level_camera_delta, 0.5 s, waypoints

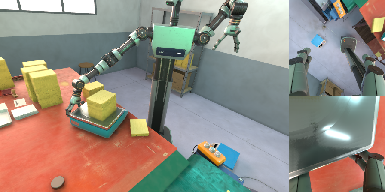R -471 750 942, -13 93 -34, -41 -36 -83, 60, tips 0 -39 146, 12 39 146, -12 37 147. L 558 196 1047, 0 100 0, -100 0 2, 126, tips 0 75 145, 12 -74 147, -12 -74 147. Camera 1591, 4 50 87, 100 -9 0

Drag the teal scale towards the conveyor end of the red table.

R542502463500486500501t500499500i500497500m500500500 L502501499500500500500
